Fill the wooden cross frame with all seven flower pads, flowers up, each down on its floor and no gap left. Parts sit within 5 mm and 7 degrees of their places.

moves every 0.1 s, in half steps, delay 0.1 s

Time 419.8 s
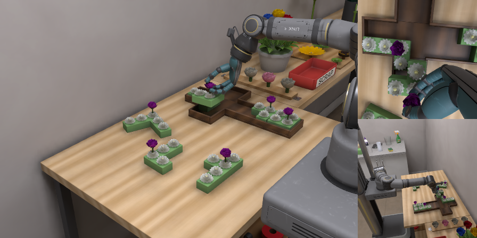C530 R524632533410542487542591505016t513523605i518552606m504552605e612582482

hold
R500500500
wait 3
R498500499
hold
hold
R498504499503500500500
R498508499504502501500
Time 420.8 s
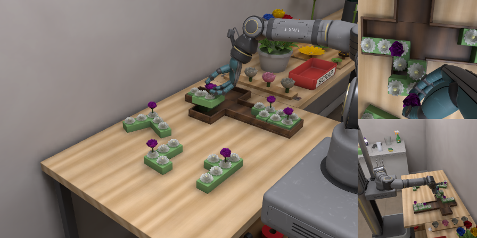C530 R523633533410543487542590506016t513523605i518552606m504552605e613582482

R498516499
R500520500504504501500
R500522500
R500522500
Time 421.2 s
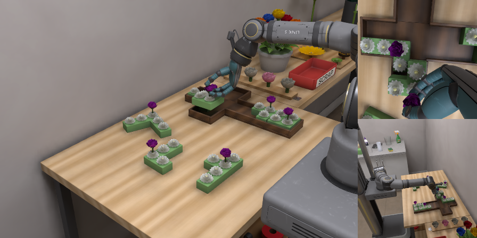C530 R523635533410543490542590507016t513523605i518552606m504552605e613583482

R500518500500500500500
R500514500
R500508500
hold
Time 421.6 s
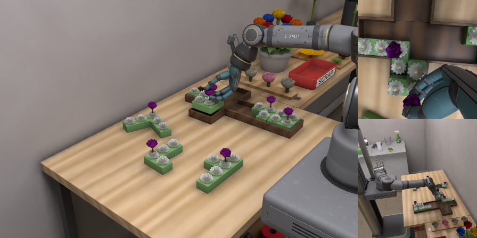C530 R523638533410543490542590507016t513523605i518552606m504552605e613584482

hold
hold
R499502502
R499504502
R500510500
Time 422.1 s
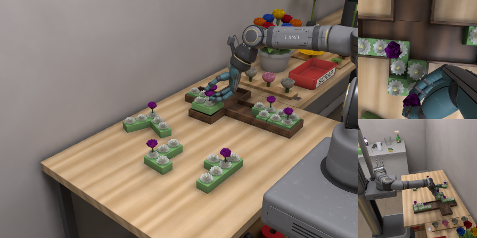C530 R523639533410543490542590507016t513523605i518552606m504552605e613584482

R500512500
R500514500
R498514499
R498516499e503514500
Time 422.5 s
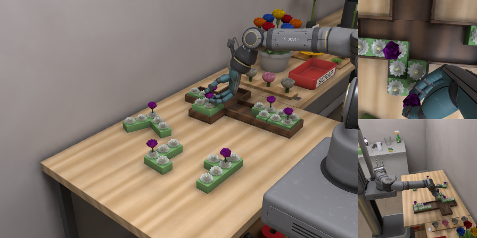C530 R523641533410543490542590507016t513523605i518552606m504552605e613585482

R498516499
R498514499500502500500
R498510499
hold
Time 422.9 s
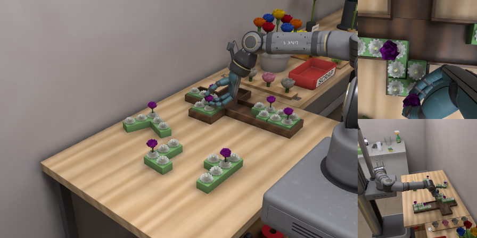C530 R523643533410543490542590507016t513523605i518552606m504552605e613587483

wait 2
R500500500t501505499i500497499
R502500501500500497500t500501500i500499500m500500499
R497498500502500484500t500499500i500501500m500501500
R494496501502500470500t500499500i500502500m500502500
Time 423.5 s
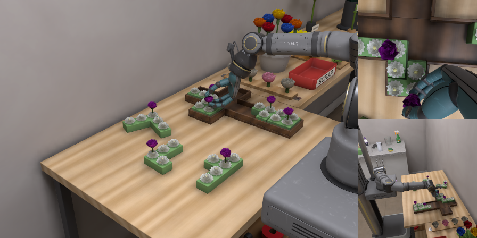C530 R523643533410543491543590507018t512522605i518552606m504552605e613586483

R490494500505500459500t500498500i500503500m500503501
R490494497505500455500t500498500i500503500m500504500
R496494499504500466500t500494500i500508500m500507500
R503496500t501497500i500506500
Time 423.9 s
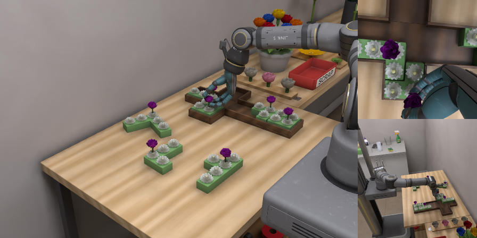C530 R522643533421561492561579509023t512520605i518555606m504556605e603579484

hold
Rt500501500
hold
hold
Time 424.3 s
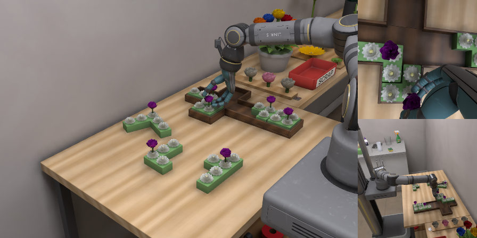C530 R523643533425565492565576509031t512518605i518561606m504561605e603579484

R509492501
R517484500
R530470492500496500500
R535462478500492500500
R535456451500486500500
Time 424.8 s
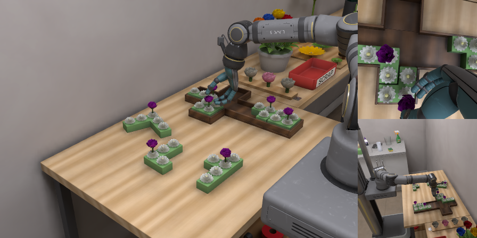C530 R527640532425565491565576510030t512518605i518561606m504561605e606576483

R532456422498478499500
R525468393498472499500
R519482374497466500500
R516494361497462500500
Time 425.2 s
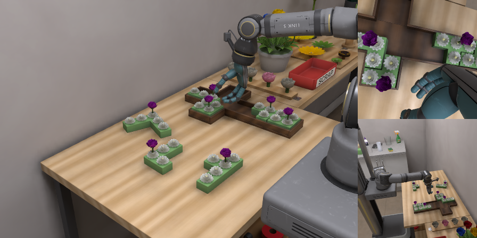C530 R531634517427566481563575519030t512518605i518561606m504561605e616570478

R514498357497460500500e554488470
R513500354497460500500
R512500356497462500500
R511500361497462500500
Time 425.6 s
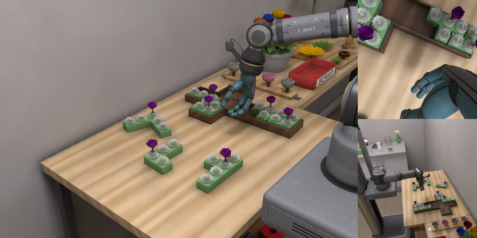C530 R534634493432565466557576531030t512518605i518561606m504561605e624568473

R511500368497464500500
R508500385497468500500
R508500407497474500500
R505500437497482500500
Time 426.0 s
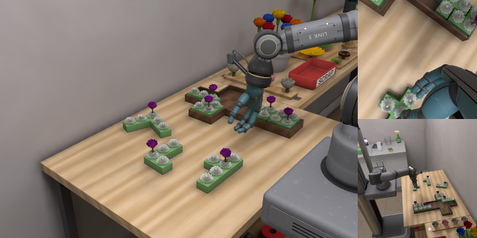C530 R536634474440565454551576540030t512518605i518561606m504561605e628566470

R502498462
R500498483
R499500492498498499500
hold
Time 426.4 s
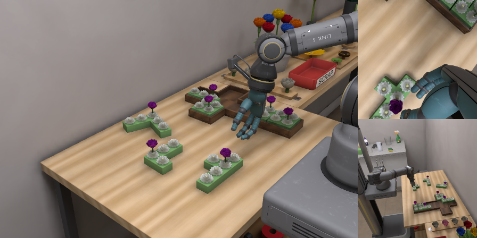C530 R536634468442564450549577542030t512518605i518561606m504561605e628566470

hold
hold
R491512496
R481528489
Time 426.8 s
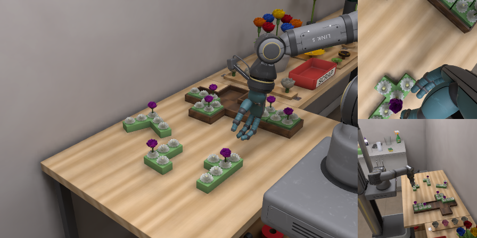C530 R536634468442564450549577542030t512518605i518561606m504561605e628566470

R469544478
R459550471
R462546470
R469536475
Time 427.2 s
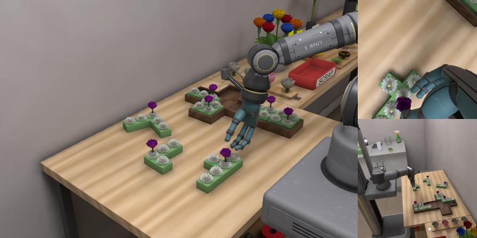C530 R530641464442564450549577542030t512518605i518561606m504561605e621567475

R482522484
hold
R497504498
hold
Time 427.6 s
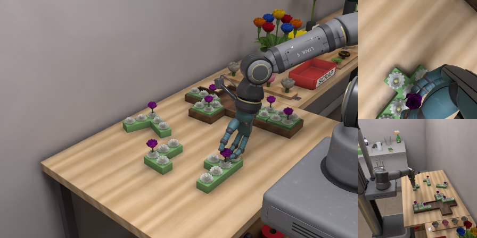C530 R528644462442564450549577542030t512518605i518561606m504561605e618567476

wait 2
R499500502t500507500i500494500m500495500
hold
Rt500507500i500494500m500495500
R500500503t500507500i500493500m500495500
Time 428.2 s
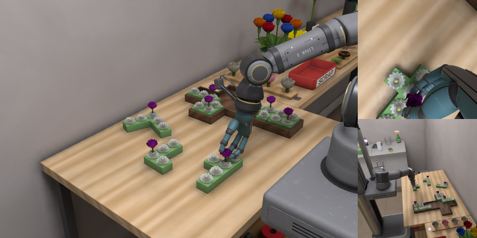C530 R528644462442564450549577542020t512523605i518556606m504556605e618567476

Rt500501500i499498500m500495500
Rt500503499i499497499m500499500
Rt501508497i499495498m500499499
R500496500t501511497
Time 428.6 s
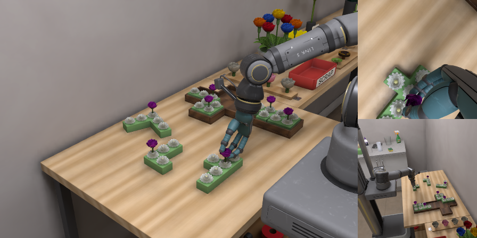C530 R528644462442564450549577542018t512524605i518554606m504555606e618567476

R498480499i500494499m500498499
R500458500i500494498m500497499
R503424510500506500500e524486480
R508394523500516500500t501508498
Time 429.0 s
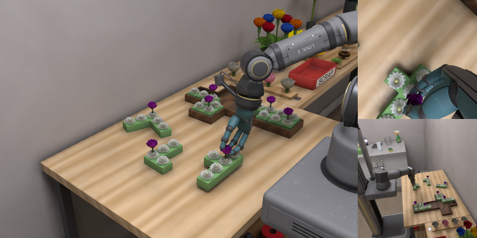C530 R528639463442564450549576542017t512525605i518554606m503555605e619566475

R517384552499532502500
R527388579499548502500
R536414604498566503500
R543440622498578503500
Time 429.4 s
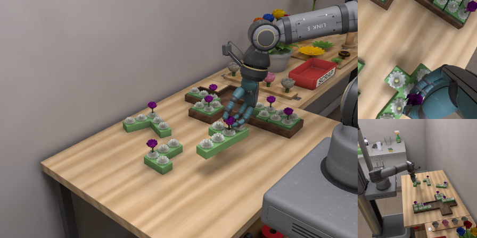C530 R531621473431564465557577529017t512525605i518554605m503555605e627562468

R544468630498584503500
R545486636499586502500
R544496637500588503500
R544500637500588503500
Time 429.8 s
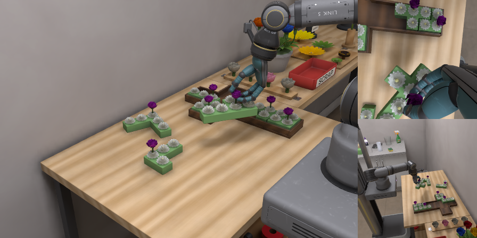C530 R538617496422562499562578500017t512525605i518554605m503555605e630559463

R543500636502588504500
R541502635503588502500
R537506630503582502500
R533514619502576501500
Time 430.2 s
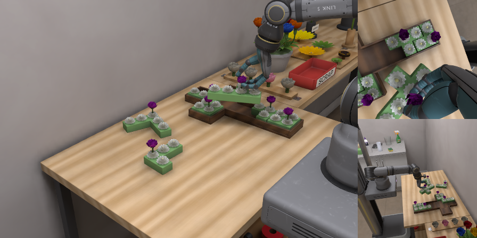C530 R545618519430561537554579471017t512525605i518554605m503555605e627556464

R526534597502562501500
R521554574502548501500
R513566547503530500500
R507566525503518500500
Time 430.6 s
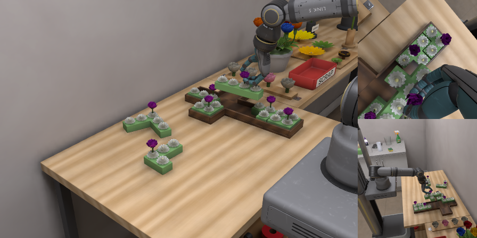C530 R550625533443560556542580457017t512525605i518554605m503555605e622557468

R502552511
R499536504
R499520502
hold
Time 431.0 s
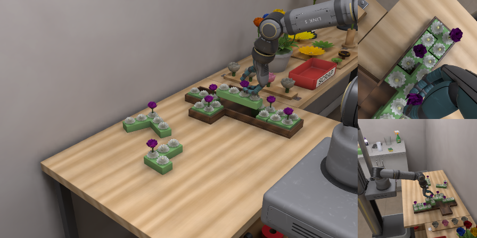C530 R550632535445560559541580457017t512525605i518554605m503555605e620559470

hold
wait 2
R499504502497500500500
R499510504493498503500
R498518506
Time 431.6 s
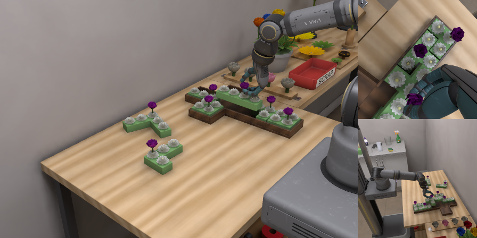C530 R550633535445560558541580456017t512525605i518554605m503555605e620559471

R498526506494498501500
R498530503497500500500
R499532502
R498530499
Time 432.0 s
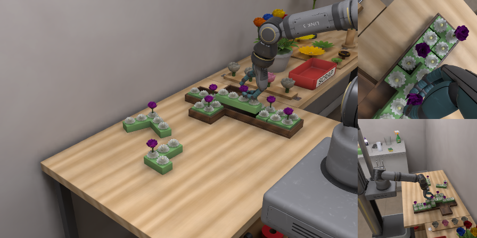C530 R550637536444561556540579454017t512525605i518554605m503555605e620562473

R501530498
R500526497e503516507
R501522498
R501514498
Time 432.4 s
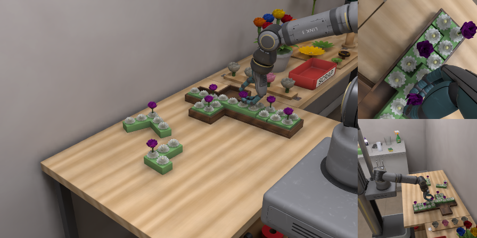C530 R550641535444561556540579454017t512525605i518554605m503555605e620564474

hold
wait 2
Rt500504499i500498499m500499499
Rt500501500i500501500m500501500
R501498498t500499500
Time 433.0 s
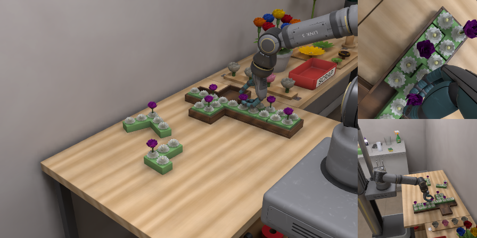C530 R550643535444561556540579454018t512524605i518554605m503555605e620565474

Rt500499500i500502500m500502500
Rt500498500i500502500m500503500
Rt500497500i500503500m500503500
R497500500t500494500i500505500m500505500
Rm500503500
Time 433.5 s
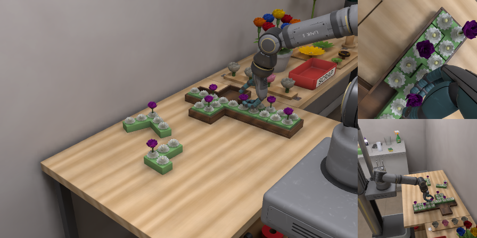C530 R550643535444561556540579454024t512521605i518557605m503558605e620565474

Rt501497499
hold
R505496496
R510492490
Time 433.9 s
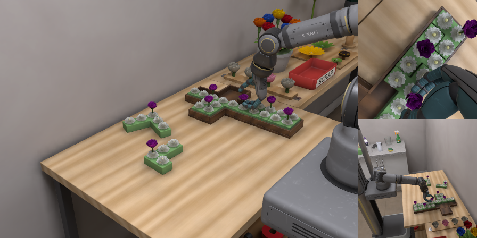C530 R550643535444561556540579454030t513518604i518561605m503561605e620565474

R515482476
R511470461
R492458443500498500500
R464454423498496499500
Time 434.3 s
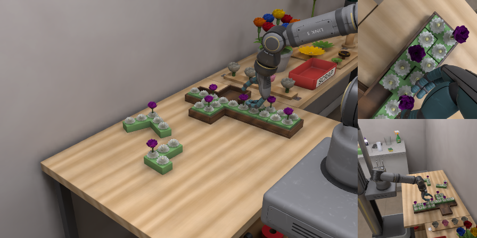C530 R552639530444561556540579454031t513518604i518561605m503561605e623560470

R431462404500494497500
R405476392500492497500
R388490385500490497500
R380498382500490497500e421474517
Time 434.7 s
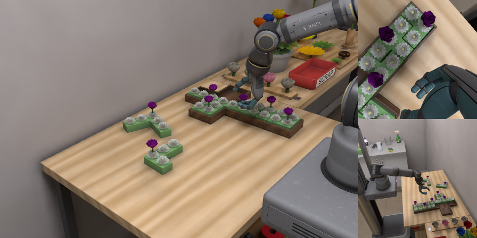C530 R539634513443562554543579456031t513517604i518561605m503561605e617553468

R377500380498490496500
R376500381500492497500
R376498381500492497500
R377498380500492497500
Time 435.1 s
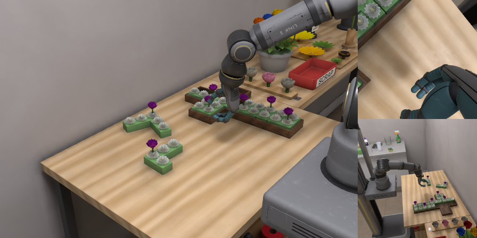C530 R519634494442563552546578458031t513517604i518561605m503561605e601549471

R379498381498490499500
R382500386498490499500e384512503
R396500398498492499500e394518500
R413500415498494499500
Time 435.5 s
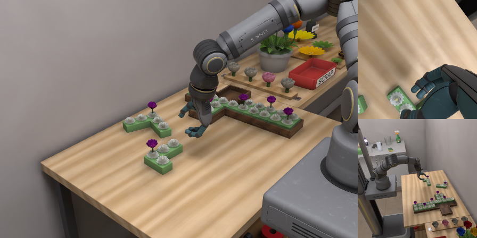C530 R500634476440564548549577460031t513517604i518561605m503561605e583550471

R435500436
R458498460500496500500
R476498478
R490498490
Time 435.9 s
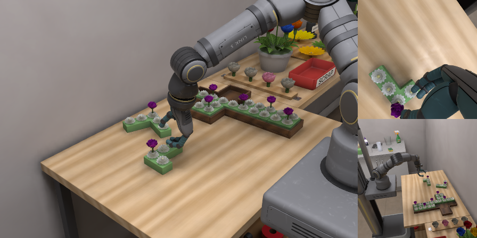C530 R491634467440564547551577461031t513517604i518561605m503561605e573552470

hold
hold
hold
R491514509
R481528516
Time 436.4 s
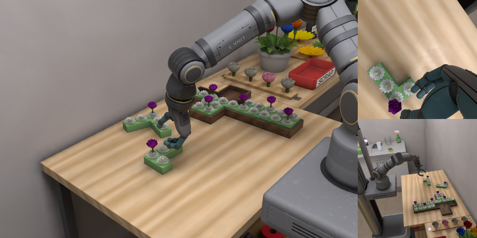C530 R490634467439564547551577461031t513517604i518561605m503561605e573552470

R467544526
R458552531
R461548531
R469538527
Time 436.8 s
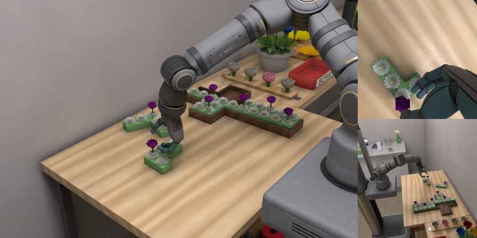C530 R484642471439564547551577461031t513517604i518561605m503561605e567558472

R481522516
R491510509
hold
hold
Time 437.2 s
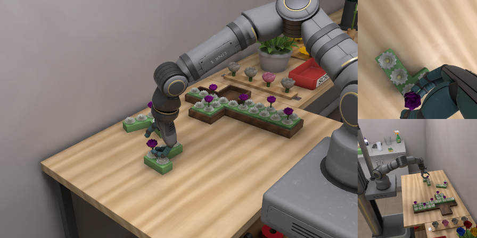C530 R482644473439564547551577461031t513517604i518561605m503561605e565561472

hold
Rt500504500i500495500m500495500
R502500501
Rm500495500
Rt500503500i500495500m500495500
Rt500503500i500495500m500495500
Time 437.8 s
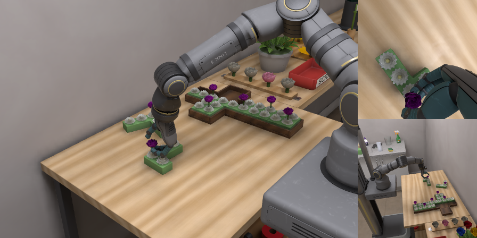C530 R482645473439564547551577461022t513521604i518556605m503556605e565561472

R500500500i500495500m500495500
Rt500498500i499500500m500495500
Rt499500500i500499500m500499500
Rt500505499i500496499m500499499
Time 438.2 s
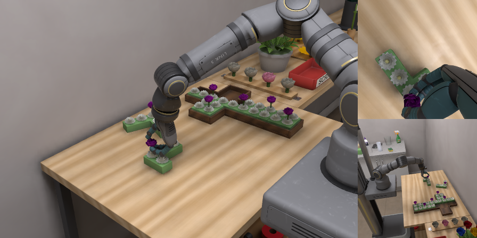C530 R482645473439564547551577461019t513521604i518553606m503551606e565561472

R502496501t500507499i500496499m500500499
R500480500
R502456501t501505499
R507422510m500499500
